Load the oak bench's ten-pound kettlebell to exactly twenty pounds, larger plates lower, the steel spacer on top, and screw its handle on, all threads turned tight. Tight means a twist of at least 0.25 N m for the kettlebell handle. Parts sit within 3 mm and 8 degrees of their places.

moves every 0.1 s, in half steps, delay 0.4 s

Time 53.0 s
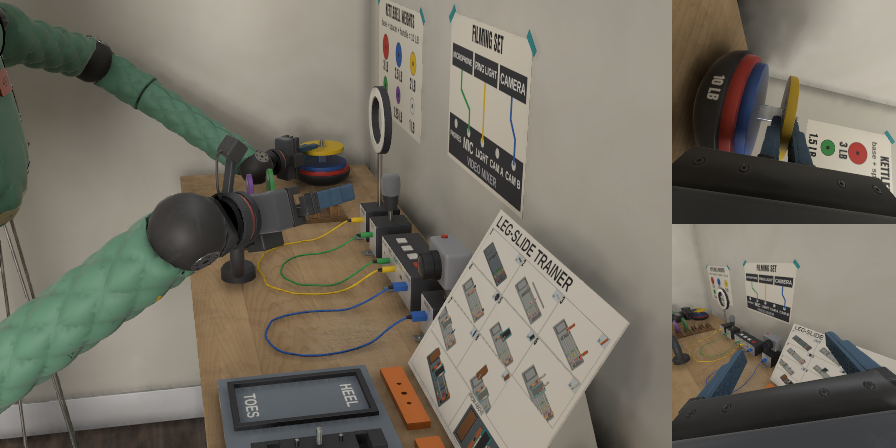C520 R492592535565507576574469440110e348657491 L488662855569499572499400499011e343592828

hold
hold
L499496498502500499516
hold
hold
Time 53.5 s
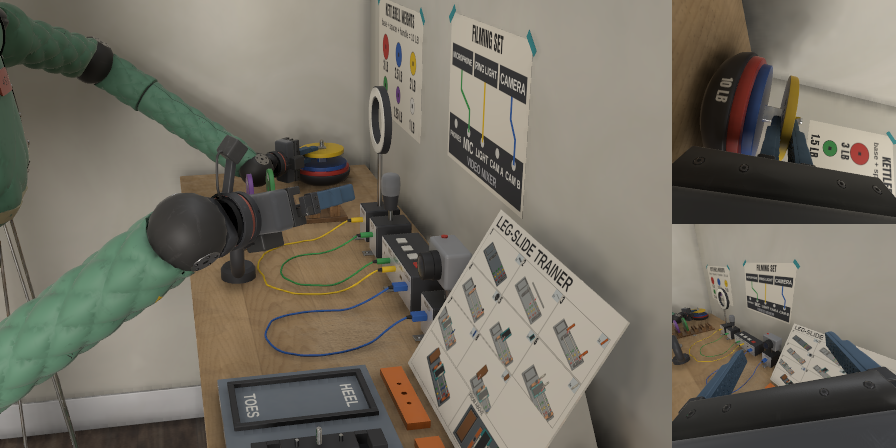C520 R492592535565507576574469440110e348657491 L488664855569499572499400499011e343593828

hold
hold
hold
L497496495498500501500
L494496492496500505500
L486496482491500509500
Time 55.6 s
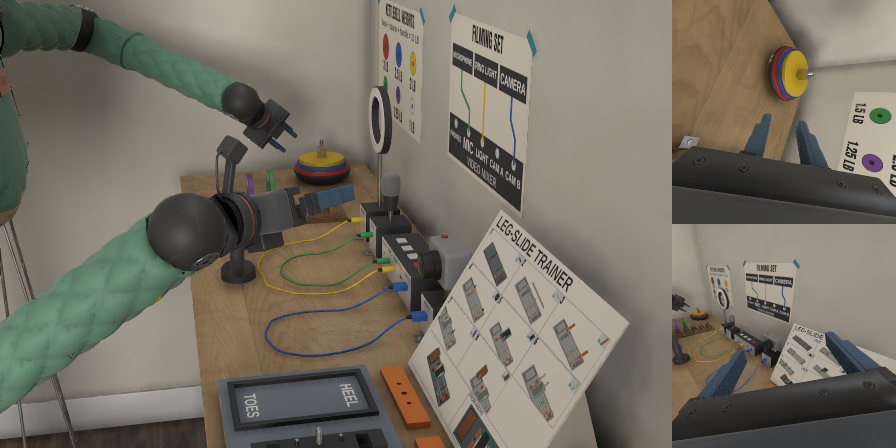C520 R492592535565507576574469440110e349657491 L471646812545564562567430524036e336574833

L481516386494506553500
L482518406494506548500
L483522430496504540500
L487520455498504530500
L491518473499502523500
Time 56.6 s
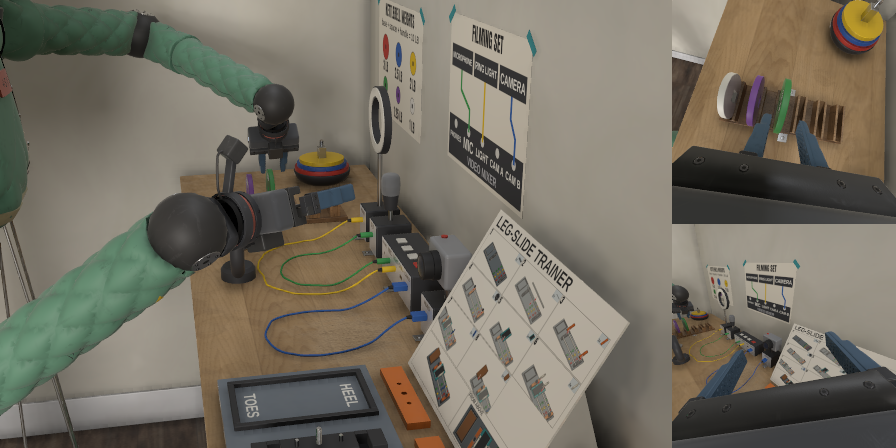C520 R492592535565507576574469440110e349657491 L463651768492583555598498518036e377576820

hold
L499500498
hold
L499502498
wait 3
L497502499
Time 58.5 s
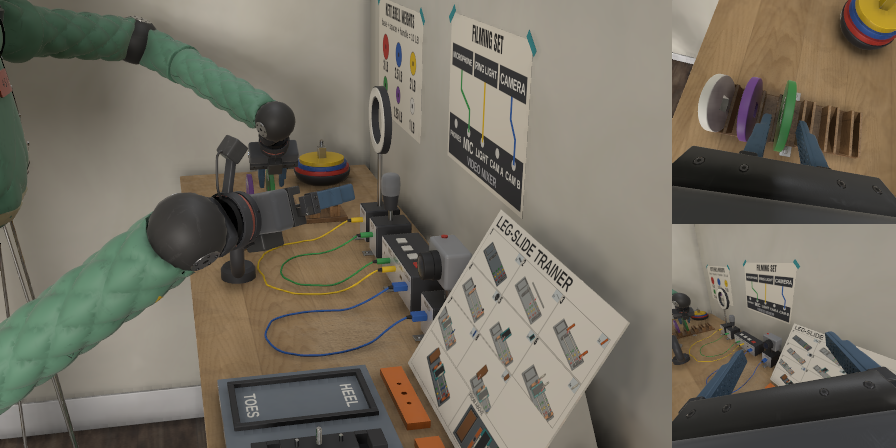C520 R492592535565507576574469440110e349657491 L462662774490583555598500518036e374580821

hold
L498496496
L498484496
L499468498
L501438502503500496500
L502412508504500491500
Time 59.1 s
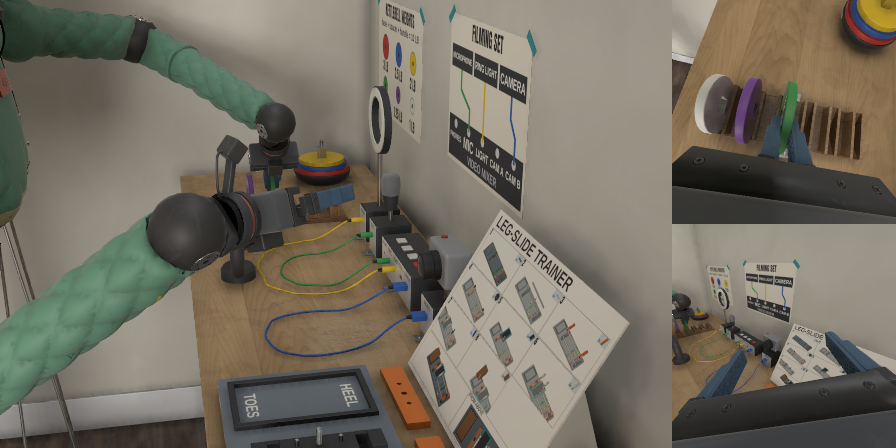C520 R492592535565507576574469440110e349657491 L462663775490583555598500518011e374579821

L509396529507500474500
L515396553511500460500
L516408573512500451500e424466531
L520420585512498446500
L524442598512498442500
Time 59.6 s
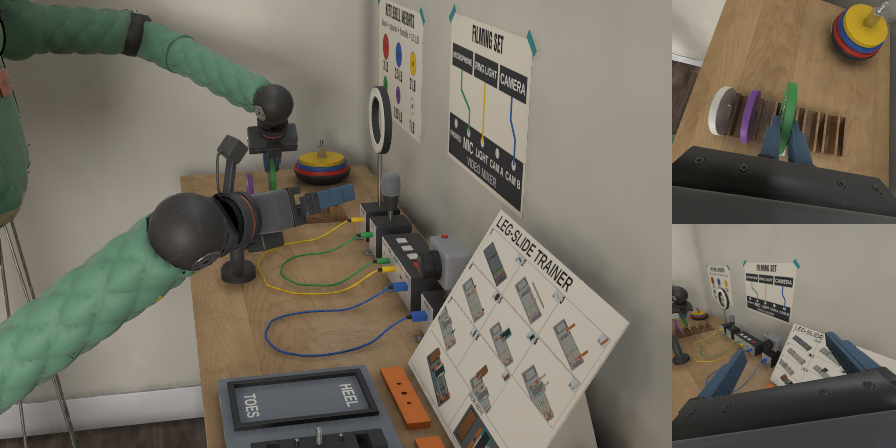C520 R492592535565507576574469440110e349657491 L463650776494583555598495518011e371575822

L530466604514498441500
L530488609515498442500
L533500614515498442500e441518508
L533514614513498443500e457520504
L532524612513500443500e475530500
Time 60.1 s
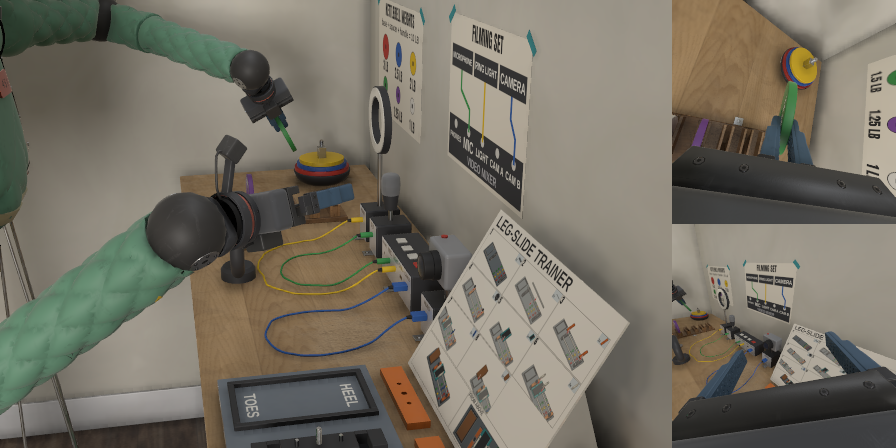C520 R492592535565507576574468440110e349658491 L469631798530572562585450516011e350567831

L532536612514500441500e489544497
L531542606513500443500e508546494
L531550601512498446500e528552490
L527550594511498449500e544558486
L523546574509500457500
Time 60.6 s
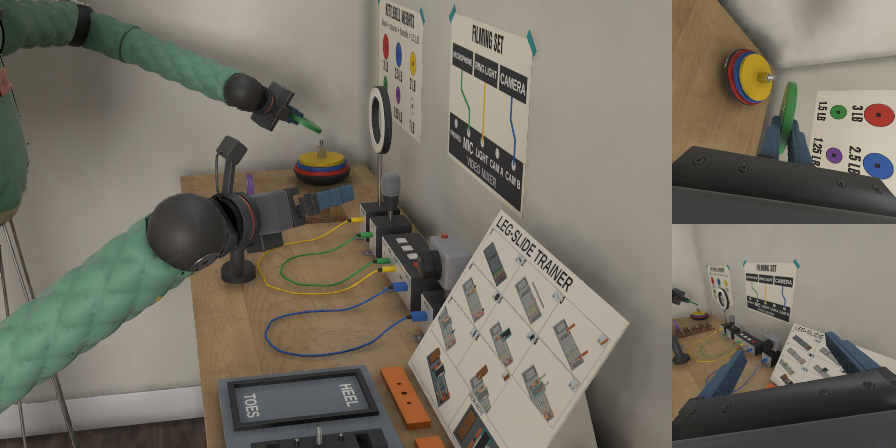C520 R492592535565507576574469440110e348657491 L479634827559542568550414510011e334571833

L516540557507500467500
L510530536507500478500
L504524520504498486500
L499518507
L500514500503500496500
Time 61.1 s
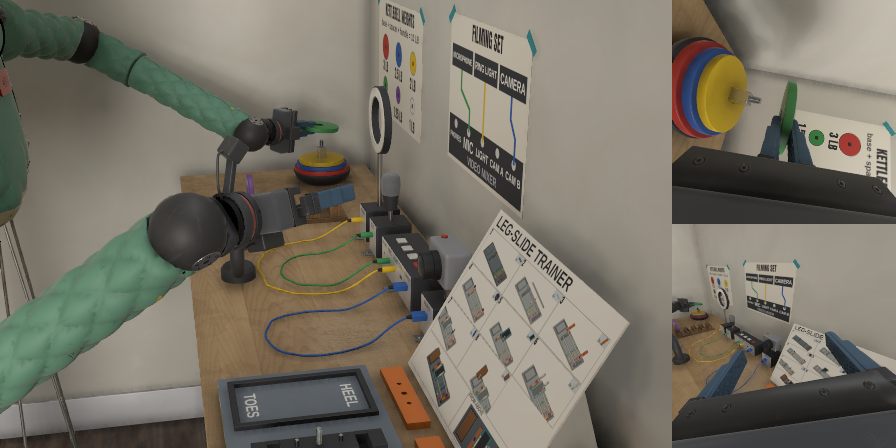C520 R493592535565507576574469440110e349657491 L487646851570508571509400502011e335581832

L499510498
L499506498
L497500499
L496498497
hold
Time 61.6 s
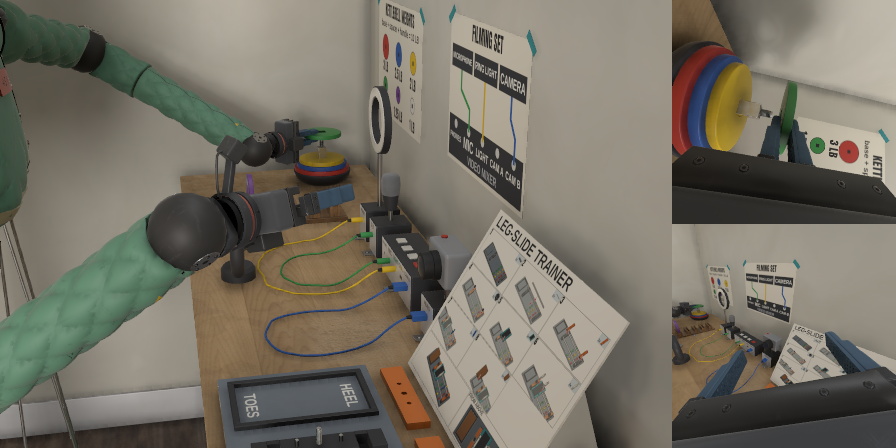C520 R492592535565507576574469440110e348657491 L488652855570501571501400500011e339586830

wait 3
L501494497503500496500
hold
L498494496
hold
hold
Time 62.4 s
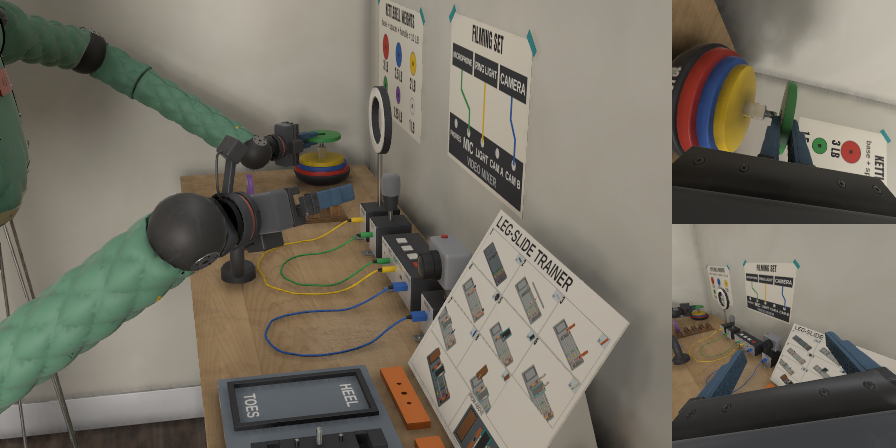C520 R492592535565507576574469440110e349657491 L488654855570501571501400501011e339587830

L499494498
hold
L499496498
L498498496504498498500
L498502496
L498504496503498496500
L498506496503498496500
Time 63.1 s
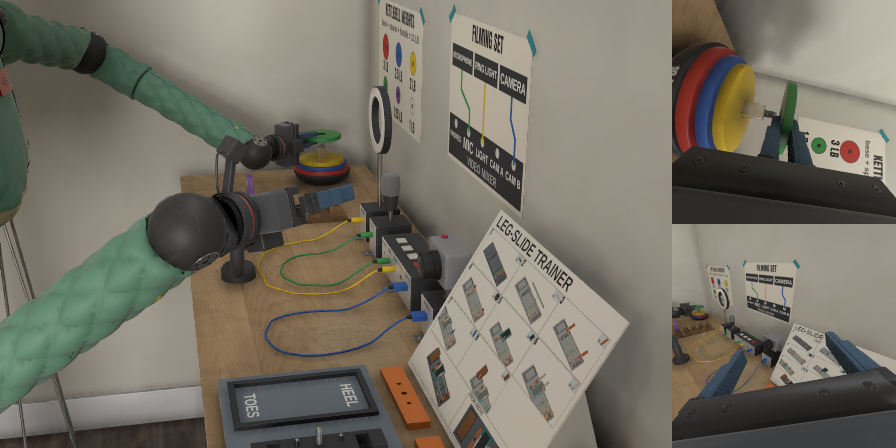C520 R492592535565507576574469440110e349657491 L488653855570501571501400500011e339587830

L498508496
L500508496
L498506496
L498506496
L497506499
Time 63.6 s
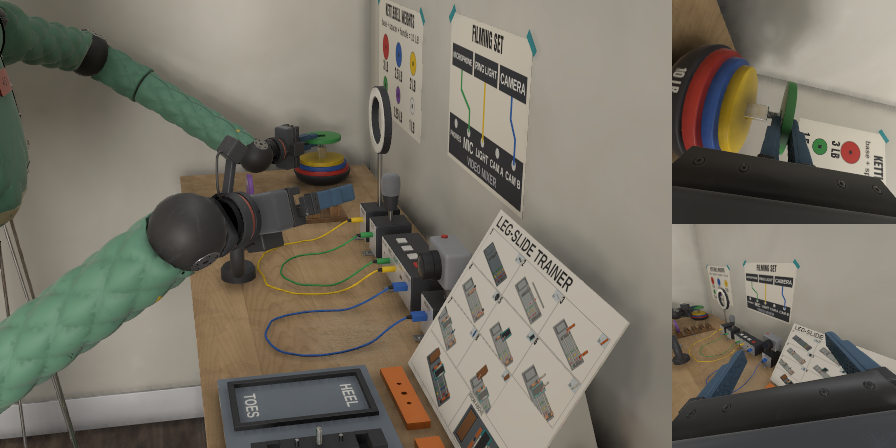C520 R492592535565507576574469440110e349657491 L488655855569499572500400499011e341589829

L499506498
L499506498
L498506496
L498506496e533516489
L498506496
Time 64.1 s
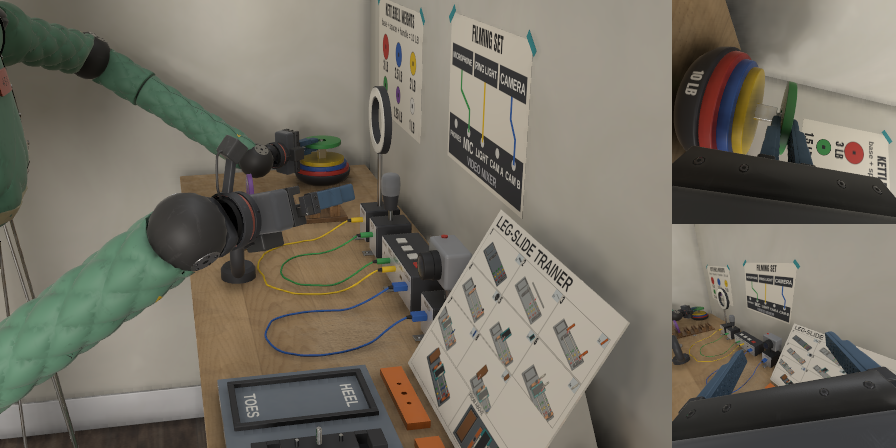C520 R492592535565507576574469440110e349657491 L488658855569499572500400499011e341590829

L499504498
L499504498
L499502498
hold
hold
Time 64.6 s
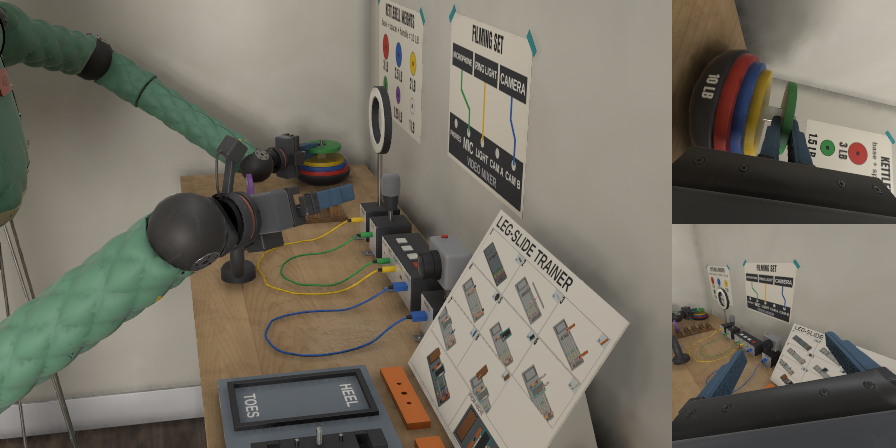C520 R492592535565507576574469440110e349657491 L488661855569499572500400499011e343591828

hold
L498496496502498499511
hold
L498496496502500499500
hold
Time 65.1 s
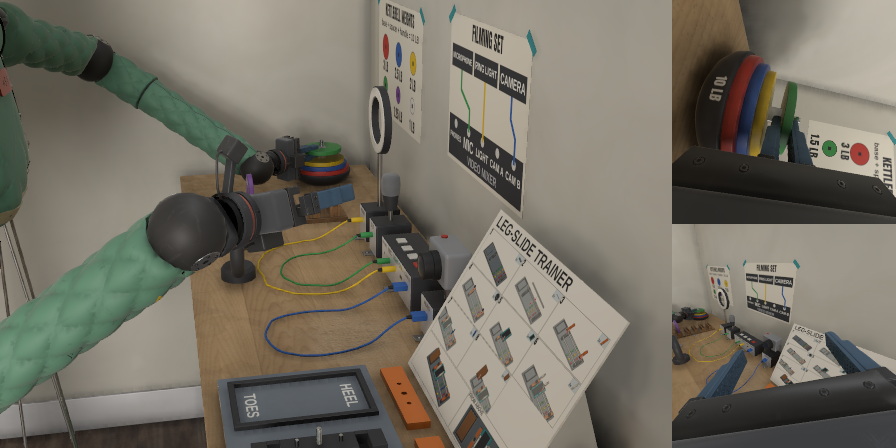C520 R492592535565507576574469440110e349657491 L488663855569499572500400499011e343592828

L498498496
L498492496
L495490496501500502500
L494492492497500504500
L484494483491500509500
L473496471483500516500
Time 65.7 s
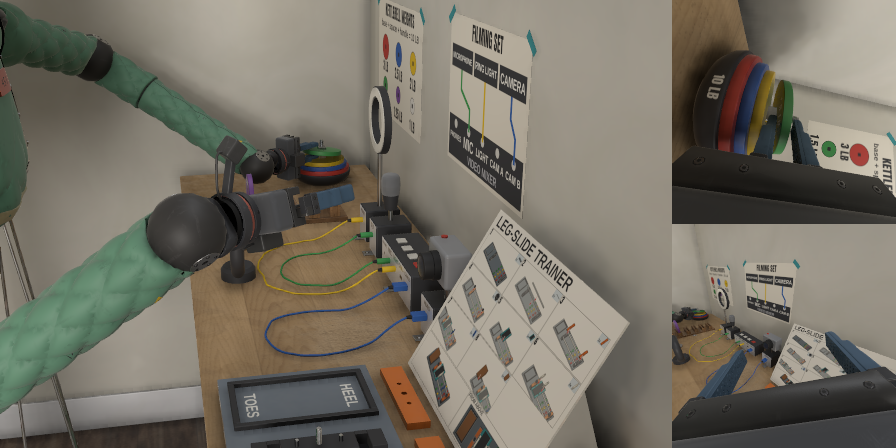C520 R492592535565507576574469440110e349657491 L488662855568500573500400500022e344591828

L462494457478500523500
L451490442475502526500
L447478426477502530513
L446468415481502537500e482462509
L451458402485504544500e495460507
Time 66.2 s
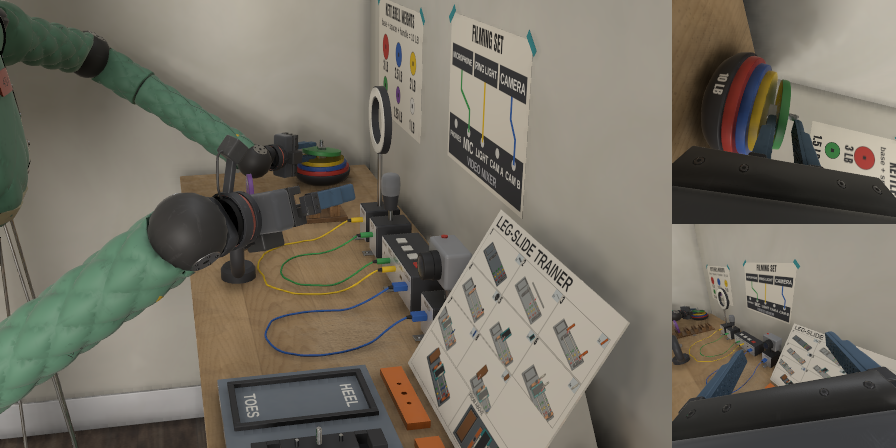C520 R492592535565507576574469440110e348657491 L486662853568510573507400507023e340588829

L453448394489506549500
L453452389492506549500
L451458381493506551500
L449472378494508553500
L447486374494508553500e558494494
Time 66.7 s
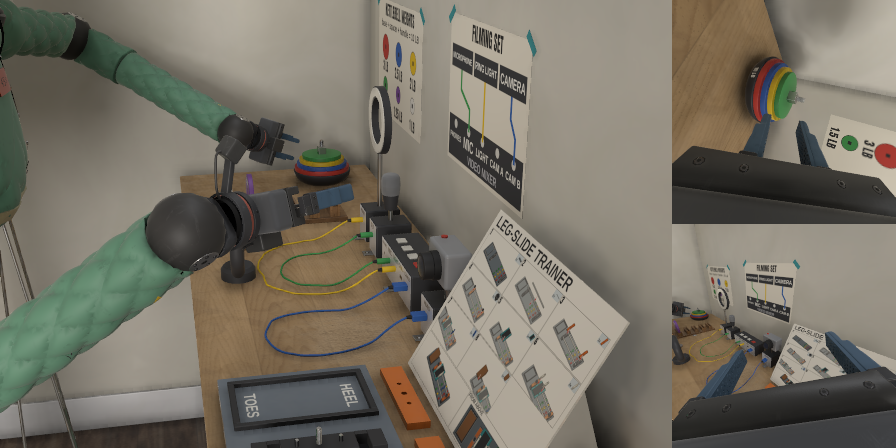C520 R492592535565507576574469440110e349657491 L473656834561542567536410523036e329577833

L447500374494508553500e574498490
L446510372494506553500
L442516368494506553500
L444518371494506553500
L448520387495506550500
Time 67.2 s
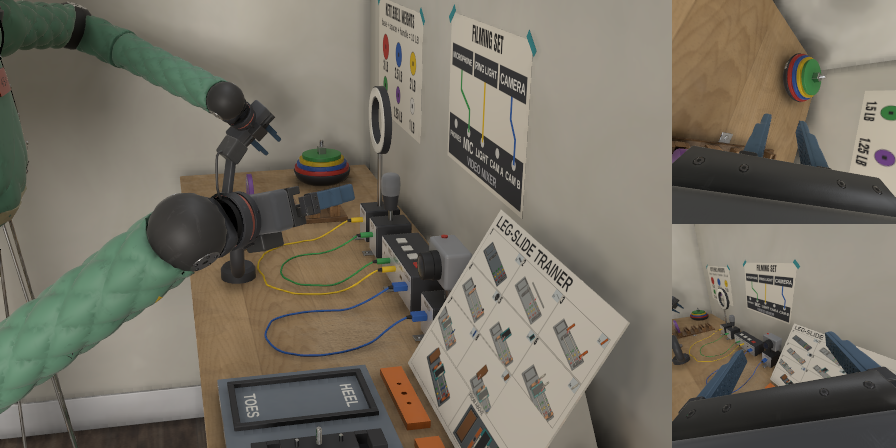C520 R492592535565507576574469440110e349657491 L460647805541568561572435524036e333572833

L453522407495506546500
L460524433495504539500e563518478
L470522455496504531500e546510485
L479520473496502522500
L488516486499502514500
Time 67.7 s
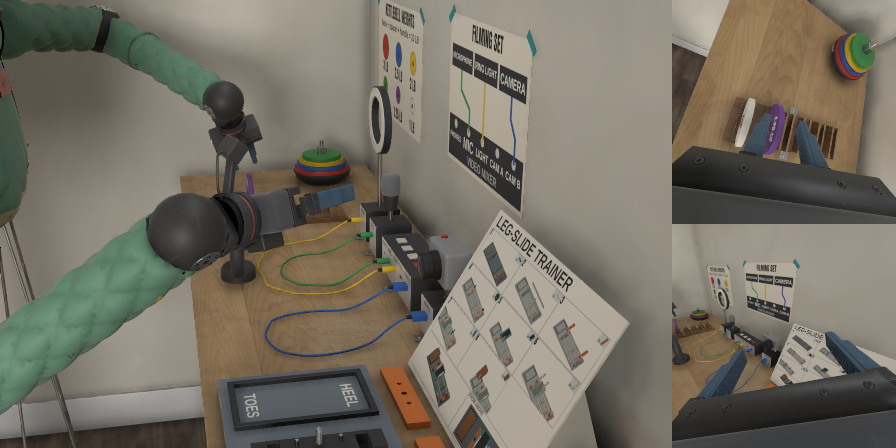C520 R492592535565507576574469440110e349657491 L445650775510582556594474521036e353575829

L494510497499500507500
hold
hold
hold
hold
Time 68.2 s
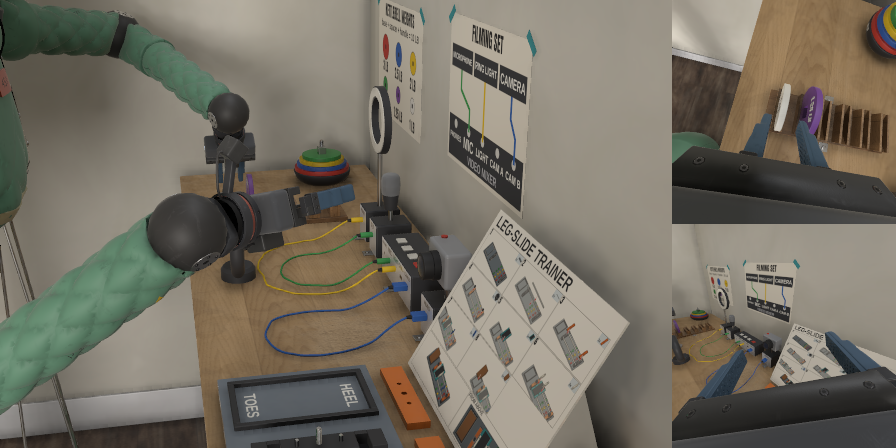C520 R492592535565507576574469440110e349657491 L439656765492584554598499518036e362577826

hold
L500500496
hold
hold
L498500496
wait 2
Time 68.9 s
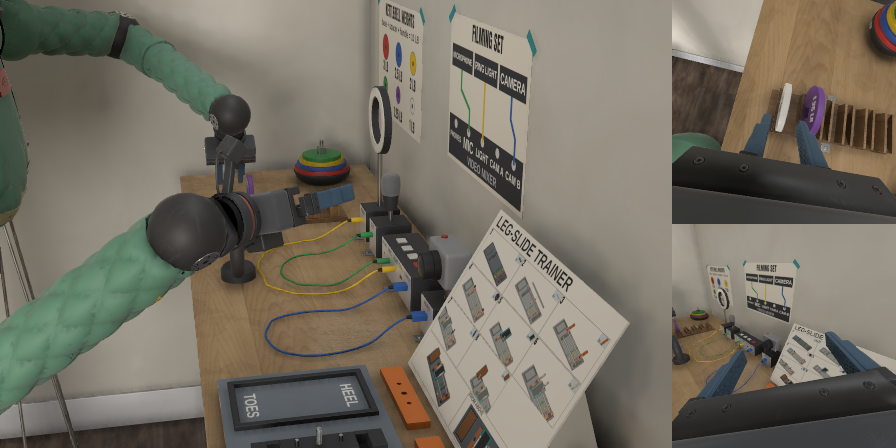C520 R492592535565507576574469440110e349657491 L439656765490584553598500518036e363577826

L496506502
L497514506
L495524512
L494528514501500502500
L494526514
L495520512500500500464
hold
L497502499
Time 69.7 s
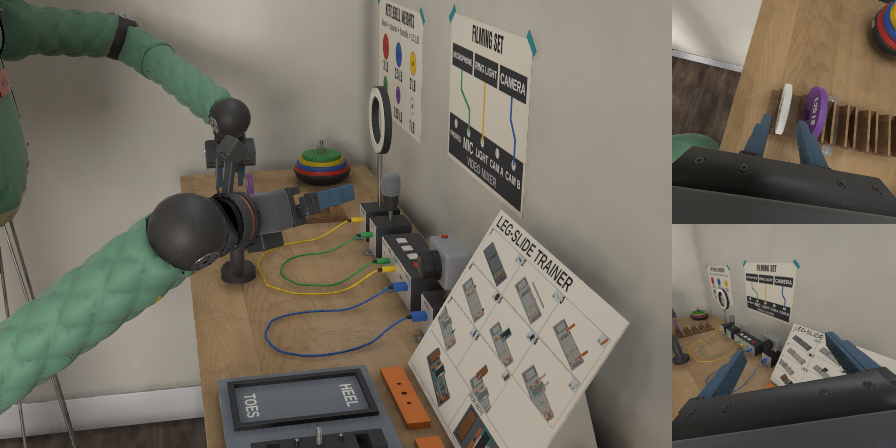C520 R492592535565507576574469440110e349657491 L438659767490584554598500518036e362578826

hold
hold
hold
L498498496
L498486496
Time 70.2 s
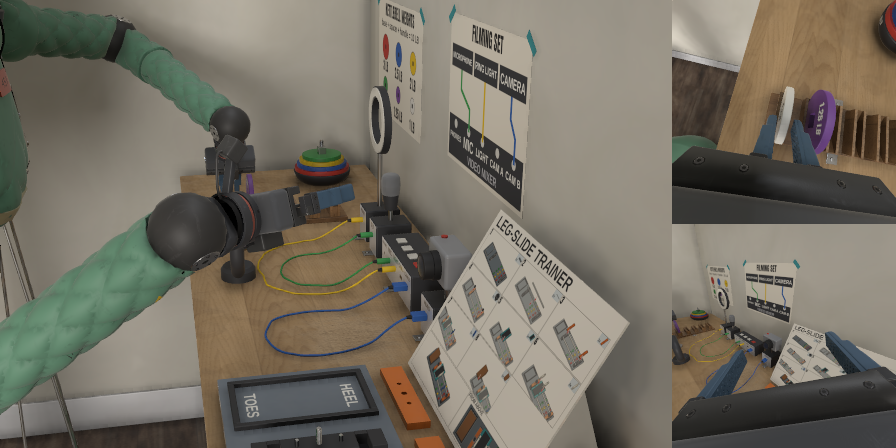C520 R492592535565507576574469440110e349657491 L437663769490584554598500518011e360579826

L498470496
L499440498
L501412497
L505398504503500496500e492464506
L510400515505500488500e482462509
L522410542507500474500e456460516
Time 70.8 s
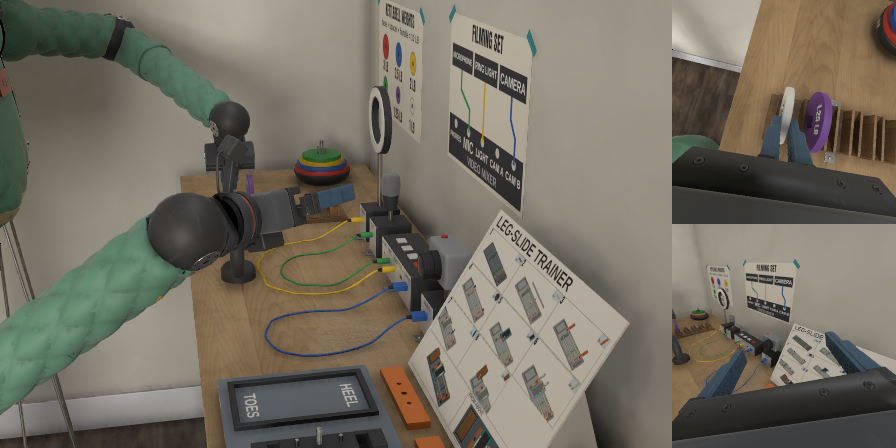C520 R492592535565507576574469440110e349657491 L437660769490584553598500518011e359578827

L535420567509500461500
L547436593511500449500
L555452604513500443500
L560472613514498441500
L561488612514498441500
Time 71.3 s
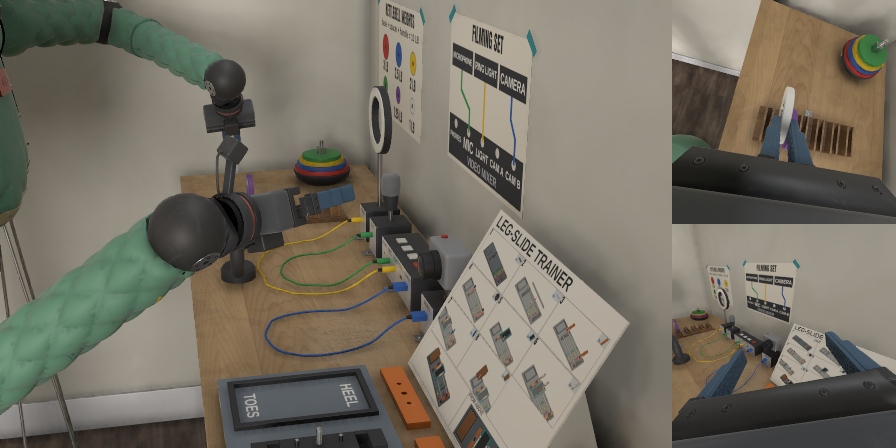C520 R492592535565507576574469440110e349657491 L441637776501583555598487518011e353569830

L563500616514498441500
L564508618514500441500e464516501
L562520614514500441500e484518499
L560530611515500442500
L559540607513500443500
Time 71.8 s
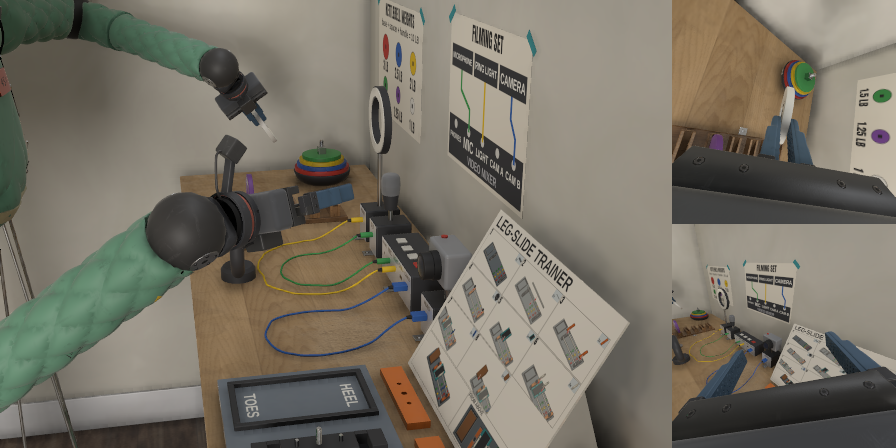C520 R492592535565507576574469440110e349657491 L457629803539568563579441515011e332566834

L556546602512498446500
L555552595511498449500
L552552586511500451500
L544546574510500459500
L532540556508500469500
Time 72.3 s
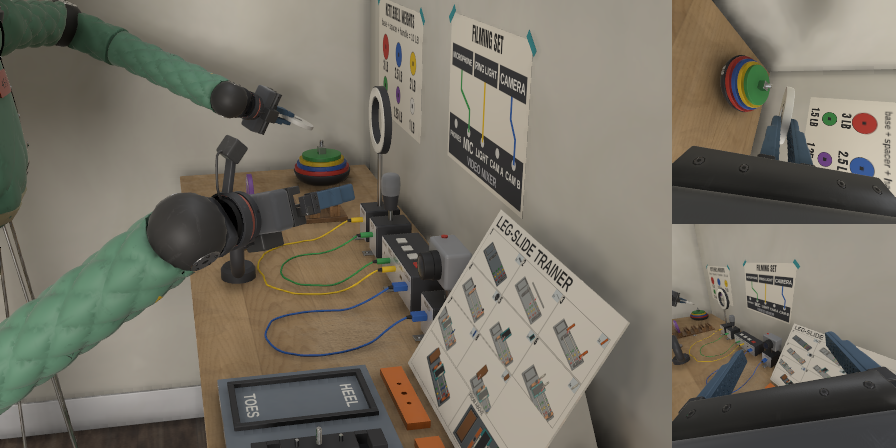C520 R492592535565507576574469440110e349658491 L474636832565534568540409508011e325571834

L521534536506500477500e557542484
L511528521503500485500
L505520509
L498516501
L499510498
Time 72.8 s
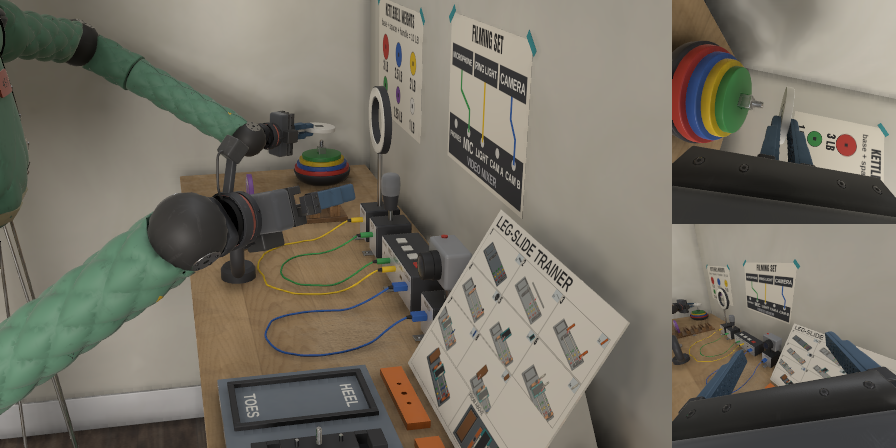C520 R492592535565507576574469440110e349658491 L486648852571505570505400501011e334582832

L498508496
hold
L498500496
hold
hold
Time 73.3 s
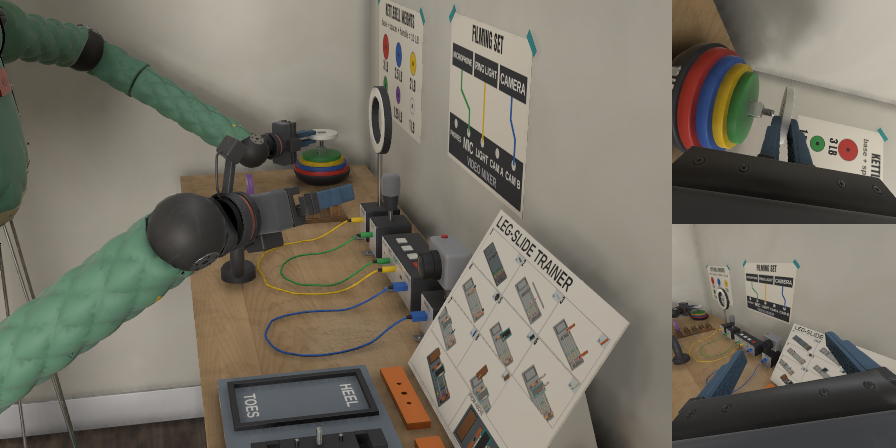C520 R492592535565507576574469440110e349657491 L487653854571501570501400501011e338585830

hold
L498496496504500498500
hold
L498498496
L499500498503500496500
L498504496
L498506496504500495500
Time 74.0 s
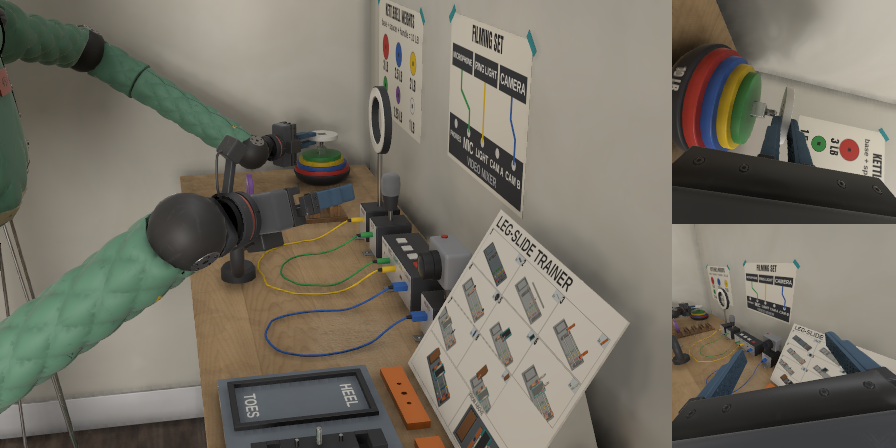C520 R492592535565507576574469440110e349657491 L487653854571501570501400500011e338586830

L498504496
L498504496
L496506497
L497508499
L499508498
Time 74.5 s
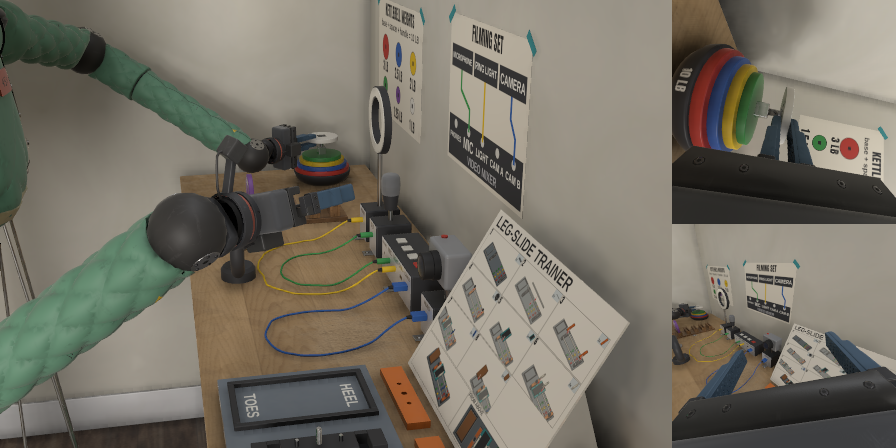C520 R492592535565507576574469440110e349657491 L487655854571499570500400499011e339587830

L498508496
L498506496
L498506496
L500506496
L498508496
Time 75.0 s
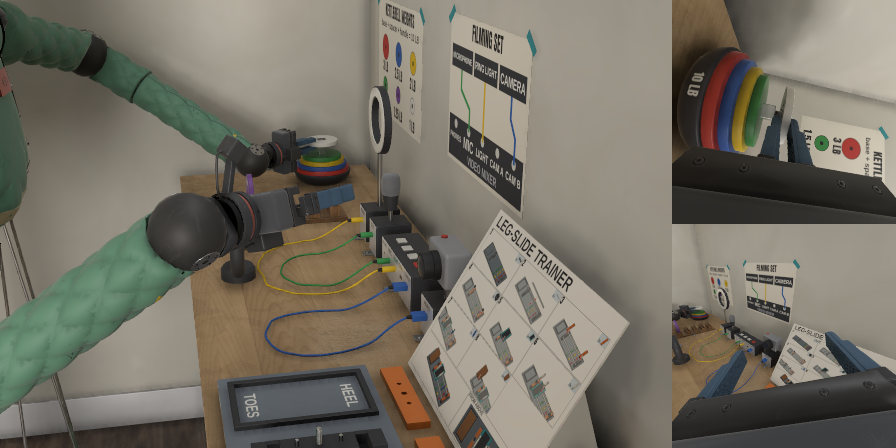C520 R492592535565507576574469440110e349657491 L487658854571498570499400499011e340589829

L499504498
L499502498
hold
hold
hold
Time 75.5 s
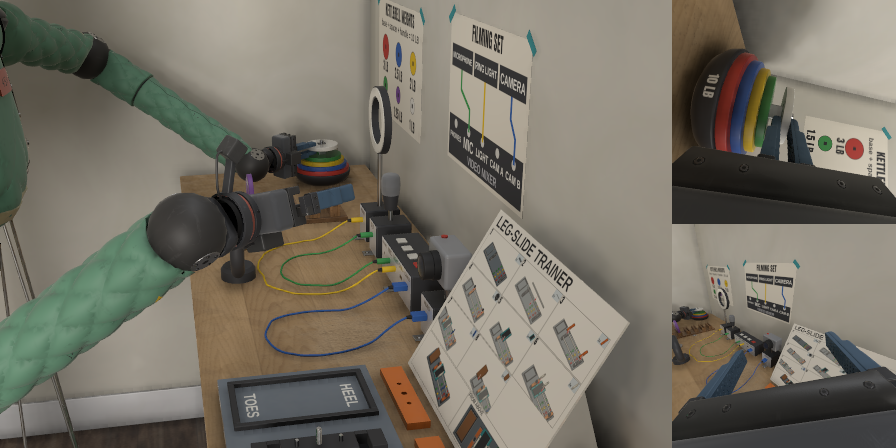C520 R492592535565507576574469440110e349657491 L487660854571498570499400499011e341590829

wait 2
L497494499
L497494499504500498500
hold
L498496496
hold
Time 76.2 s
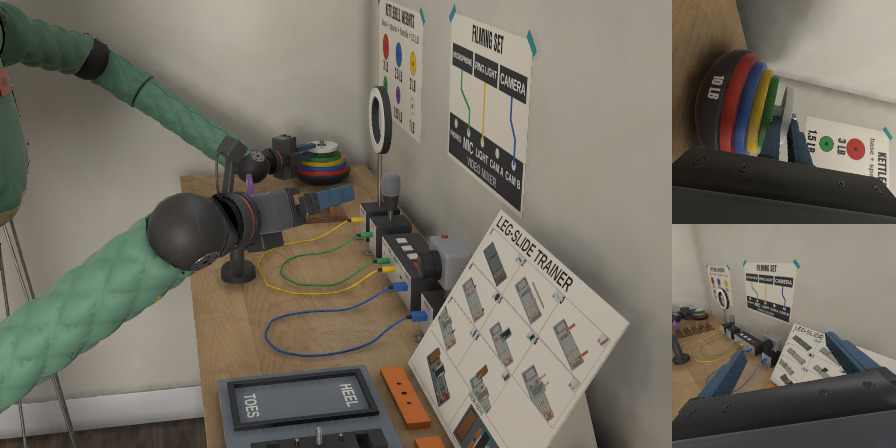C520 R492592535565507576574469440110e349657491 L487661854571498570499400499011e341591829

L498498496500500500511
hold
hold
L499494498
hold
hold
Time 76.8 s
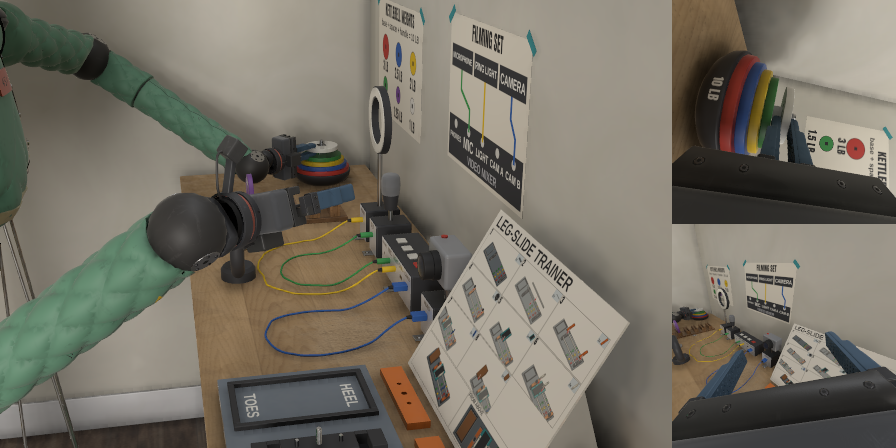C520 R492592535565507576574469440110e349657491 L486661854571499570500400498011e341591829

hold
hold
hold
L498496496
L498492496
L497492495499500503500
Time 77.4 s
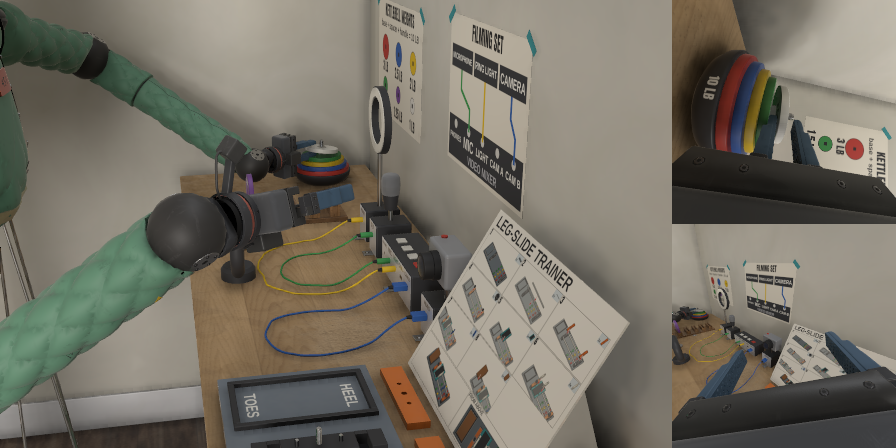C520 R492592535565507576574469440110e349657491 L487660854571498570499400498021e341590829

L494492492494500505500
L485492485487500514500e505488502
L476492476479500520500e498480505
L462488459475500525500e482470509
L456484442471502527540
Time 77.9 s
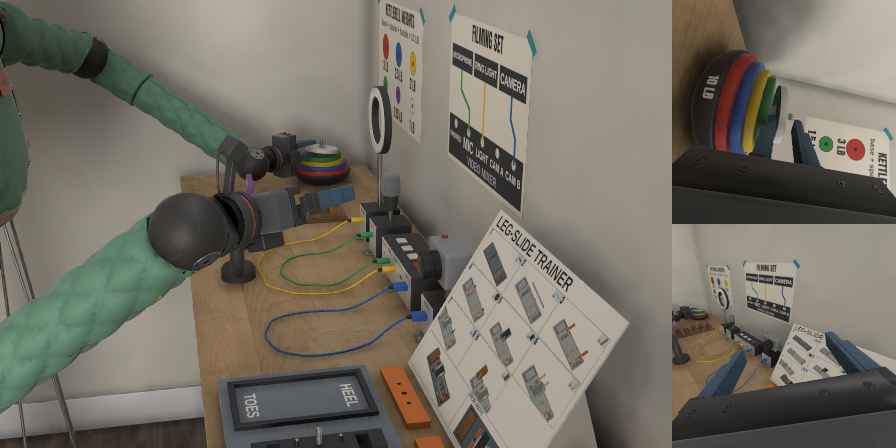C520 R492592535565507576574469440110e349657491 L487660854571500570501400500023e340590829

L453470428469502523540
L458456416466504518540
L463440404466504513531
L466432396464504510500
L468428392464504510500
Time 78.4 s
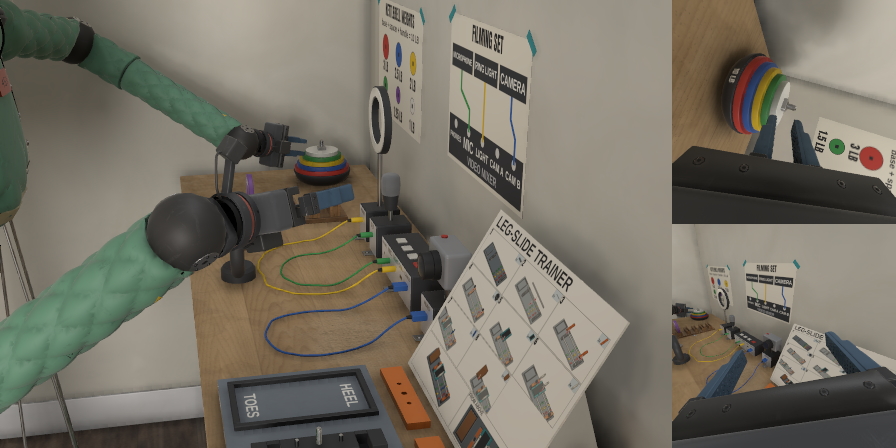C520 R492592535565507576574469440110e349657491 L479657845569528567520404520032e332581832

L468426388463504508500e486472503
L469440385463504508500e495476503
L465458383463504508500e501482502
L465486378464504510500
L464502372464504510500
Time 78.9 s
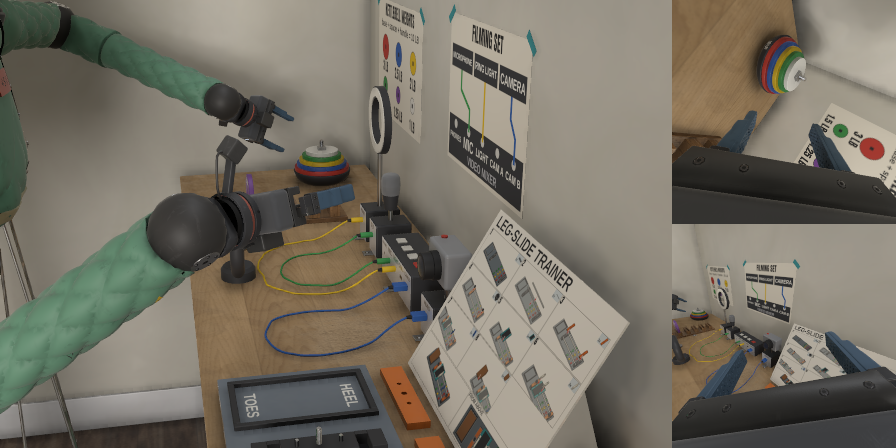C520 R492592535565507576574469440110e349657491 L469642820566554552531417546073e320572834

L463520370464504510500
L461530367463506508500
L459538366463506508500
L460542368463504508500e529520499
L463550375464504510500e535524497
